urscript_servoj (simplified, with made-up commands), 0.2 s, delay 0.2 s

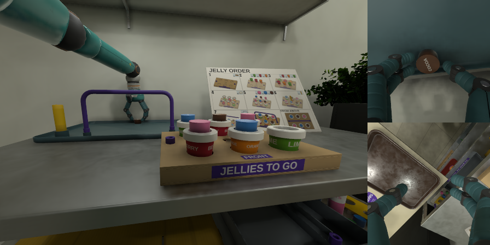R joints 153 80 -96 110 125 -97 -31, 420 -207 241, 0 0 -100, -1 100 0, 67, tips 0 -43 145, 12 42 146, -12 42 147. L joints 104 94 -98 47 -67 74 103, 498 705 33, 11 9 -99, -64 77 0, 44, tips 0 31 145, 12 -30 147, -12 -30 147. Torso joints 390. Base. Head 43 9. Camera 164 63 122, 72 67 -16, 68 -73 0
right: servoj([2.6691, 1.4037, -1.6770, 1.9193, 2.1795, -1.6878, -0.5330])
right: rq_move(119)
right: set_thumb([0.000, -0.043, 0.145])
right: set_index([0.012, 0.042, 0.146])
right: set_middle([-0.012, 0.042, 0.147])
left: servoj([1.8115, 1.6434, -1.7084, 0.8132, -1.1623, 1.2900, 1.7958])
left: rq_move(167)
left: set_thumb([0.000, 0.031, 0.145])
left: set_index([0.012, -0.030, 0.147])
left: set_middle([-0.012, -0.030, 0.147])
set_torso([0.390])
set_base([0.000, 0.000, 0.0000])
set_head([0.7506, 0.1638])

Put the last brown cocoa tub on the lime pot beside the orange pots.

right: rq_move(118)
right: set_middle([-0.012, 0.043, 0.147])
left: servoj([1.8049, 1.6424, -1.7083, 0.8155, -1.1580, 1.2829, 1.7960])
left: rq_move(186)
left: set_thumb([0.000, 0.026, 0.145])
left: set_index([0.012, -0.025, 0.147])
left: set_middle([-0.012, -0.024, 0.147])
